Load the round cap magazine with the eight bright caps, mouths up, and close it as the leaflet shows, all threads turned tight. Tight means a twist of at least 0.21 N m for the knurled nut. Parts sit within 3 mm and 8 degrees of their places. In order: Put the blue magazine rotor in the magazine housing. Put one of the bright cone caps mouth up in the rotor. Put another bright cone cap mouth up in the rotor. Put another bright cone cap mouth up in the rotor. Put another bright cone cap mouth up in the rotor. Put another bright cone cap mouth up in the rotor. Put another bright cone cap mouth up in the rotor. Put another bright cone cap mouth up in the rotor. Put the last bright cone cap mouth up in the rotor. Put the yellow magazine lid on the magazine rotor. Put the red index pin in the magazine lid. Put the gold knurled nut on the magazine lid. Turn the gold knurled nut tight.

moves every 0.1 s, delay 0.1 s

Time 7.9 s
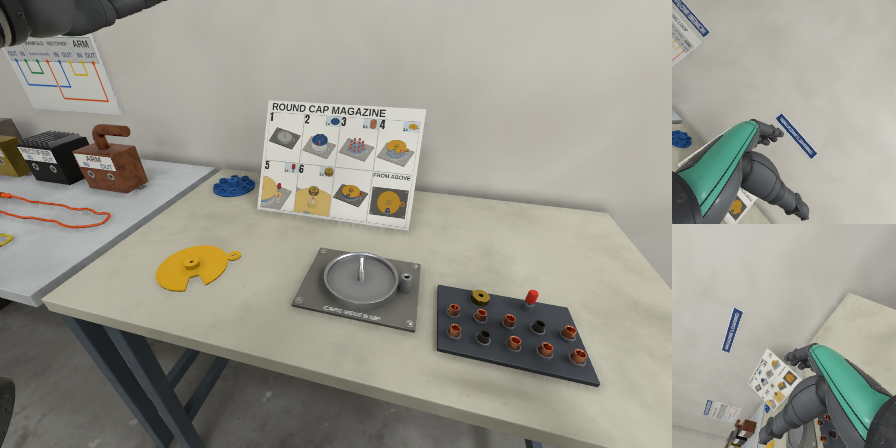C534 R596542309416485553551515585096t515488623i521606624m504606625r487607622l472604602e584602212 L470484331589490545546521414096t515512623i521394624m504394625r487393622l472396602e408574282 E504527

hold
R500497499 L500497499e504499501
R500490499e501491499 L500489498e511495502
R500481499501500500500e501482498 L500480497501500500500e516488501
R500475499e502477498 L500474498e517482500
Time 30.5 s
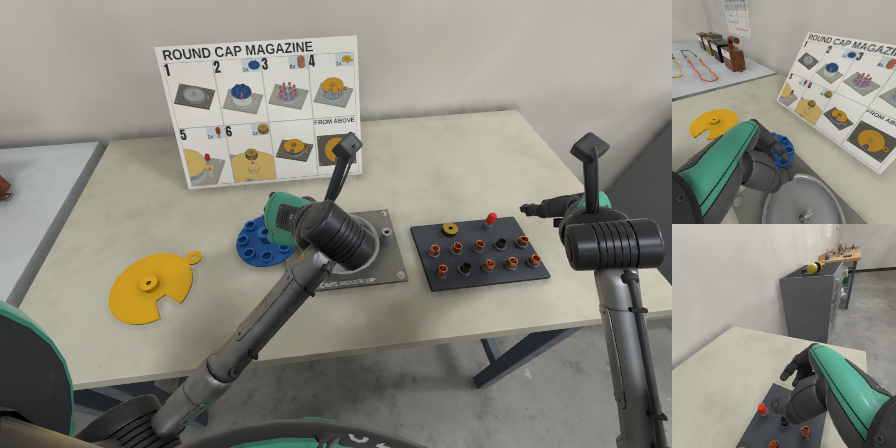C551 R582595340480571568596500528014t515526624i515567625m506543575r490540566l479539560e570601224 L483601342520577561595499470005t515468625i516439625m507456574r490460566l479461560e441603255 E513549

R499491498 L470508483503495496500
R498500505 L465510481503494496500
R497507508 L463512482504494496500e466492468
R498506506 L466516488504494496500
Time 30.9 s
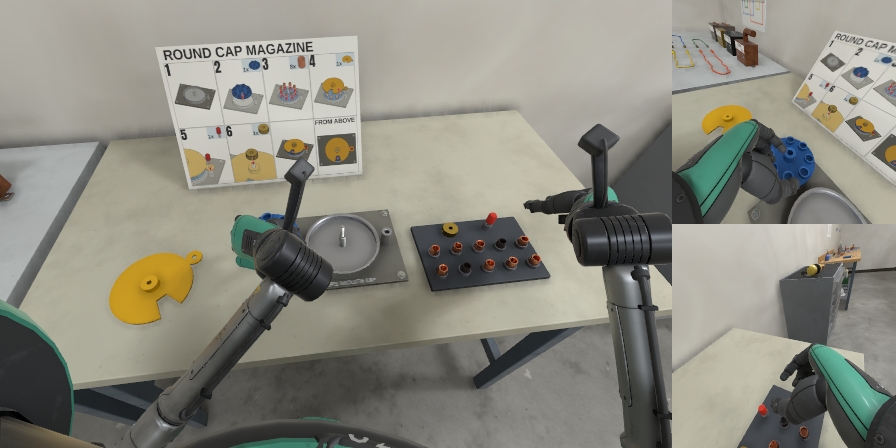C551 R582594340480571568596500528014t515526624i515567625m506543575r490540566l479539560e570601225 L469604335519573566597495477026t515481625i515425626m507456574r490460566l479461560e431602244 E513549

L474518495503495497500
L486518504502496498500
L496515509
R501500500 L501509507
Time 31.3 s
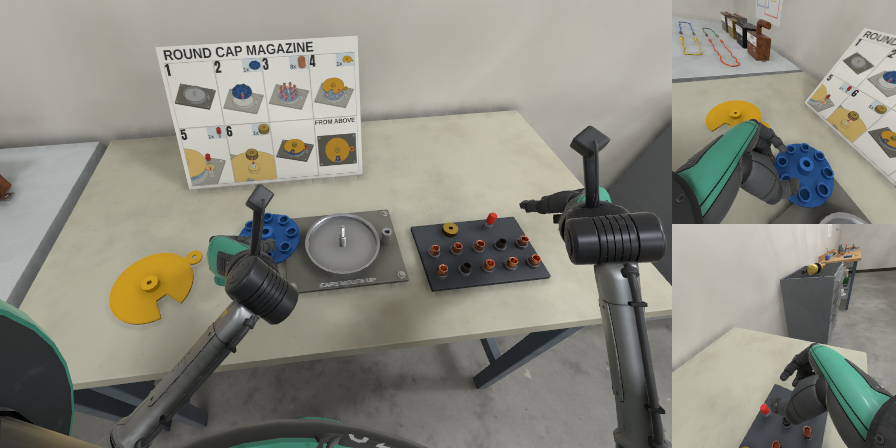C551 R581595341480571568596500528014t515526624i515567625m506543575r490540566l479539560e570601225 L460612334518569570598492482027t515482625i515425626m507456574r490460566l479461560e422599235 E513549

L501503502500499500500
L500500500
hold
L500499500
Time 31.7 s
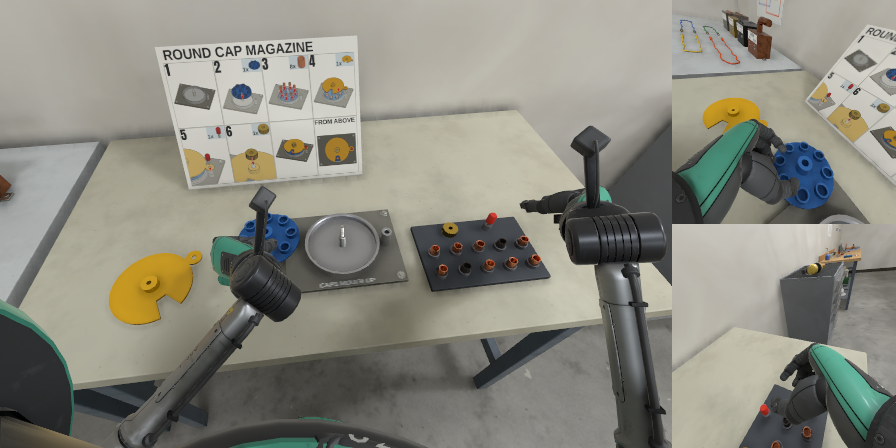C551 R581595341480571568596500528014t515526624i515567625m506543575r490540566l479539560e570601225 L460613335518569570598492484027t515482625i515425626m507456574r490460566l479461560e423600236 E513549

hold
L501499500
hold
L500499500
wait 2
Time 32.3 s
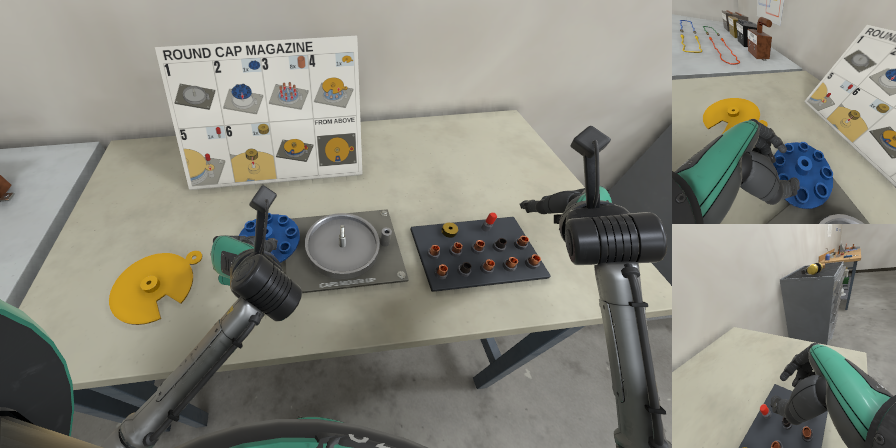C551 R581595341480571568596500528014t515526624i515567625m506543575r490540566l479539560e570601225 L460613335518569570598492483027t515482625i515425626m507456574r490460566l479461560e423600236 E513549

L499506508
L498513516
L499518522500501501500e502502514
L501519523e503502516
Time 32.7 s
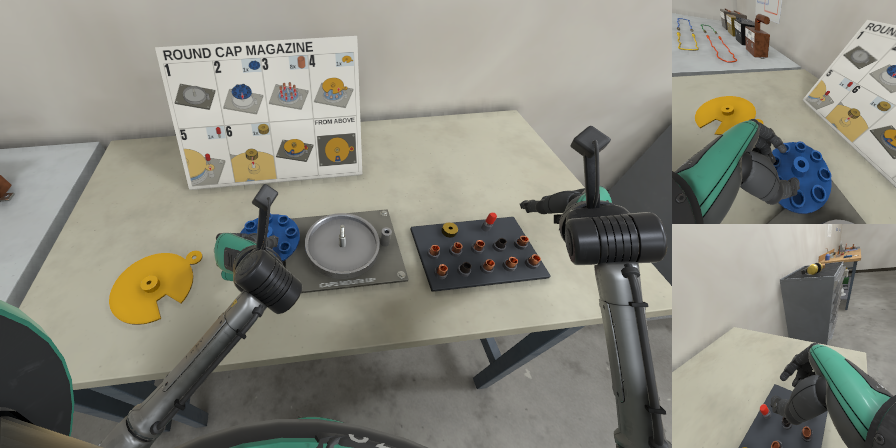C551 R581595341480571568596500528014t515526624i515567625m506543575r490540566l479539560e570601225 L460616340517569570598492483027t515482625i515425626m507456574r490460566l479461560e424600238 E513549

L502517519e505502513
L502512513e505502509
L502507506e503501505
hold
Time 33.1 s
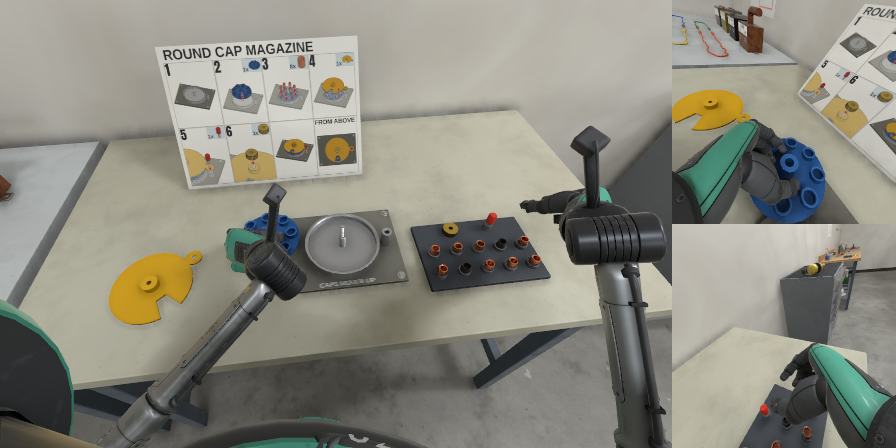C551 R581595341480571568596500528014t515526624i515567625m506543575r490540566l479539560e570601225 L460623347517569570598493483027t515482625i515425626m507456574r490460566l479461560e425601243 E513549

hold
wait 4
L499500500
hold
hold
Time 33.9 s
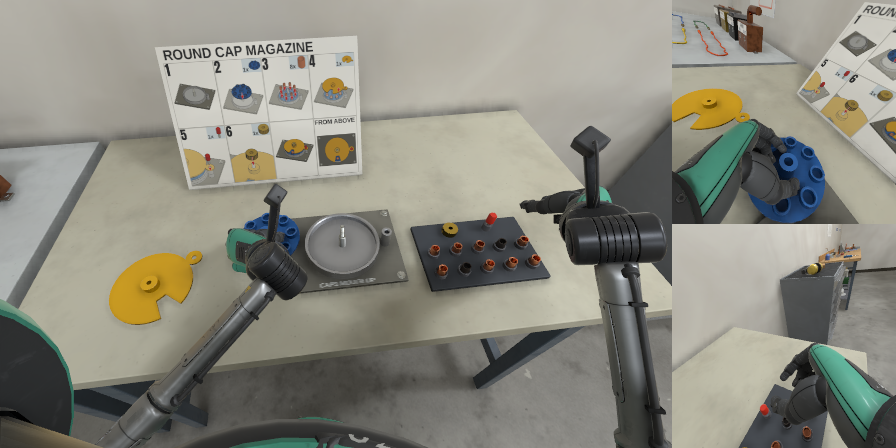C551 R581595341480571568596500528014t515526624i515567625m506543575r490540566l479539560e570601225 L461623347518569570598493483027t515482625i515425626m507456574r490460566l479461560e426601243 E513549

hold
Lt500494500i500506500
hold
Lt500494500i500506500
Lt500495500i500507500
Lt500496500i500506500
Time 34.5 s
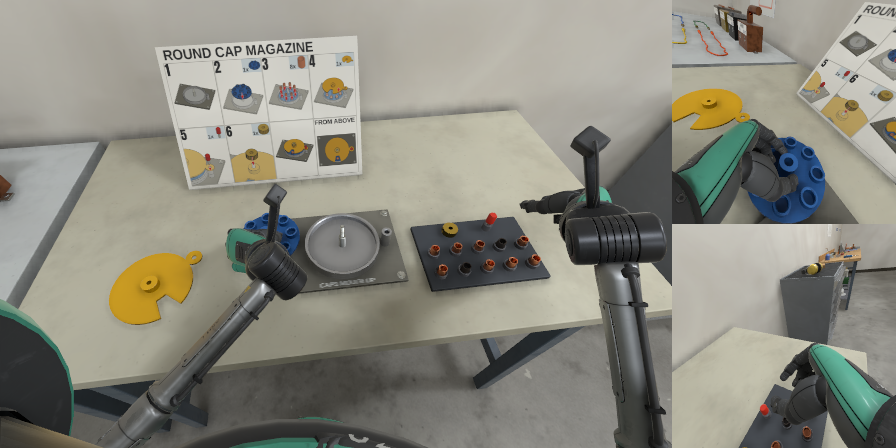C551 R581595341480571568596500528014t515526624i515567625m506543575r490540566l479539560e570601225 L460623347518569570598493483018t515476625i515430626m507456574r490460566l479461560e425601243 E513549

Lt500495500i500502500
Lt501493498i501509497r500500499l500500499
Lt501485496i502517495m500500497r500500497l500500497
Lt502479493i504523492l501500497
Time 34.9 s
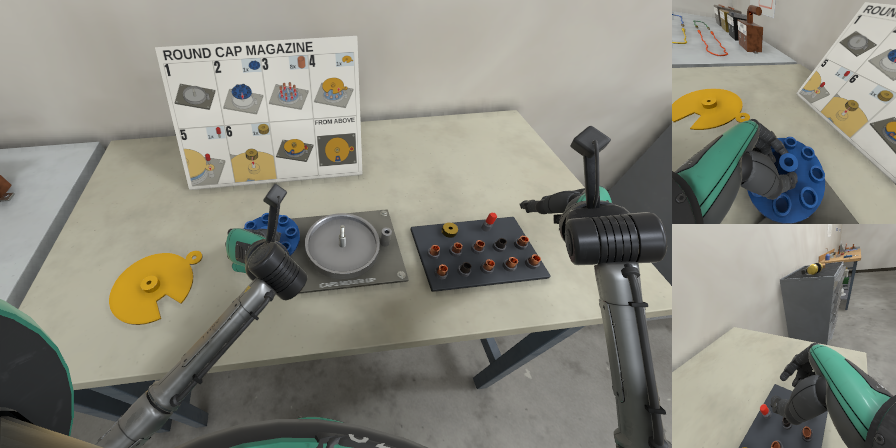C551 R581595341480571568596500528014t515526624i515567625m506543575r490540566l479539560e570601225 L461623347518569570598493483014t515474625i515434626m507456574r490460566l479461559e425601243 E513549

Lm500500497r500500497
L500494499t502478493i503522493m500500497r500500497l501499497
L501484499m500500497
L507474499m500500497r500500497l500500498
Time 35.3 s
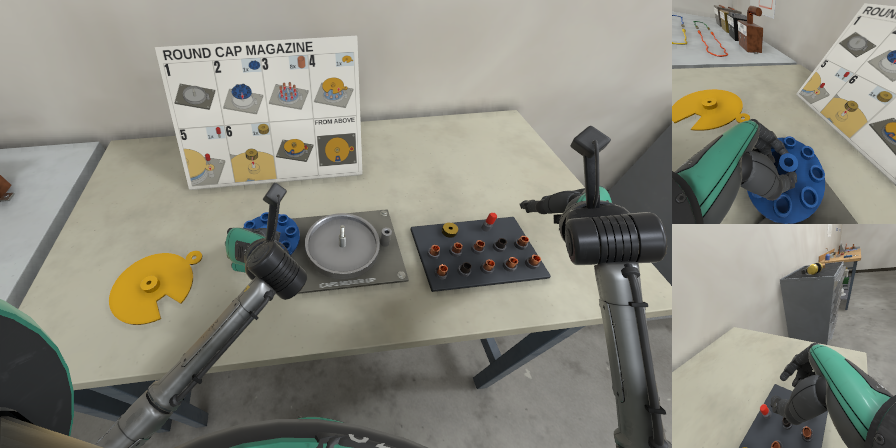C551 R581595341480571568596500528014t515526624i515567625m506543575r490540566l479539560e570601225 L461622347518569570598492483013t515473624i515435626m507456570r490460561l479460556e426601243 E513549

L517467498500500501500i504522492m500500497r500499497l500500498
L530467496500500503500e521504518
L542471495500501503500m500500497r500499498l500499498e529504522
L549475494500501503500e536503521
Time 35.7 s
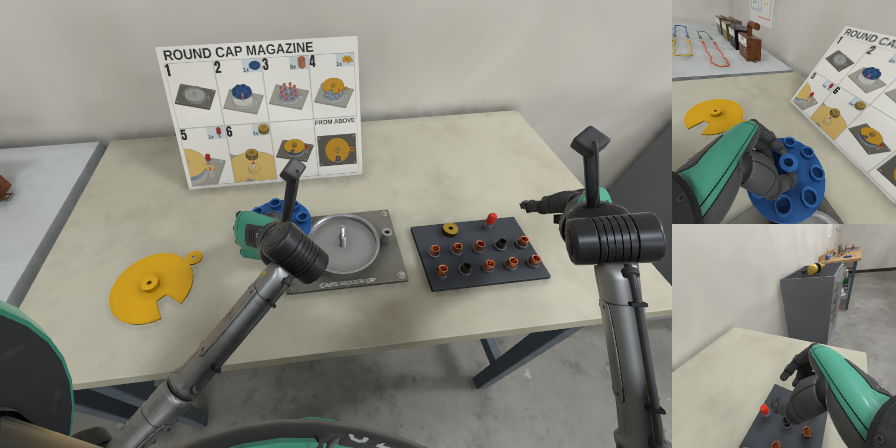C551 R582595341480571568596500528014t515526624i515567625m506543575r490540566l479539560e570601225 L470609346516570570598495483013t515473624i515435626m507456566r490459558l479460553e431602248 E513549

L552477493500501503500m500500497r500499498l500499498e540501520
L550480493501501502500e538499518
L545486494501501502500e534497514
L534497495500501502500m500499499r499499499
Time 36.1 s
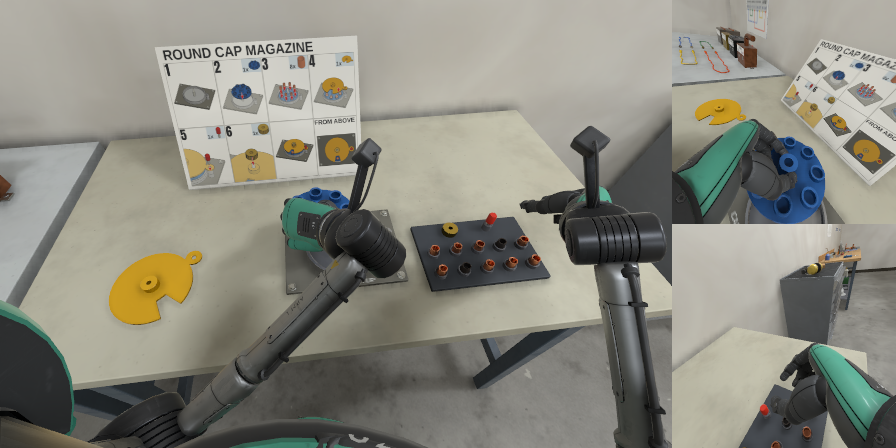C551 R581595341480571568596500528014t515526624i515567625m506543575r490540566l479539560e569601225 L491600343514570570598498481013t515473624i515435626m507456563r490458556l478459551e447603256 E513549

L521509497
L509513499
L503507499
hold
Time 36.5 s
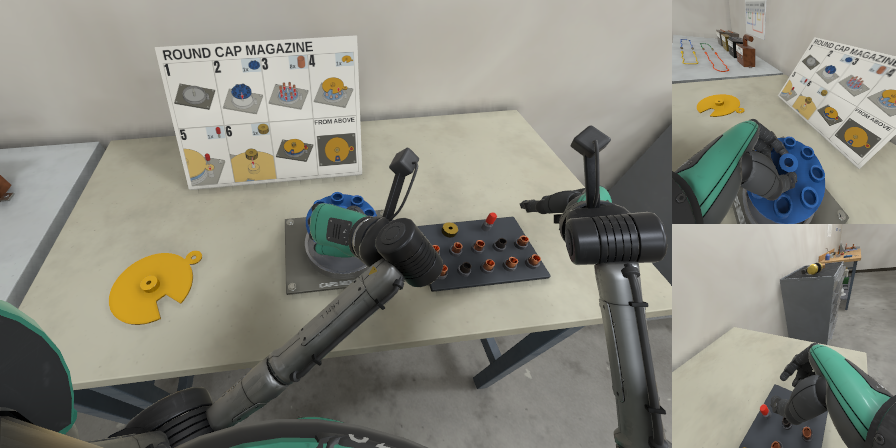C551 R581595341480571568596500528014t515526624i515567625m506543575r490540566l479539560e570601225 L499603342513571570598500481013t515473624i515435626m507455562r490458556l478459551e454602257 E513549

hold
hold
L499503500499504500500
L498506500499506500500
L498508500499505500500
